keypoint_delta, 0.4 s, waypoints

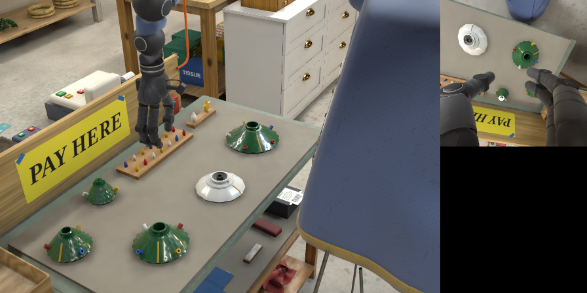R -183 730 1203, 0 100 -1, -36 -1 -93, 62, tips 0 -50 177, 15 35 178, -15 35 178. Base. Camera 1070, -2 54 84, 100 3 0

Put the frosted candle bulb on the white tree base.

R511550637485500477514500526t500518500i500490500m500490500
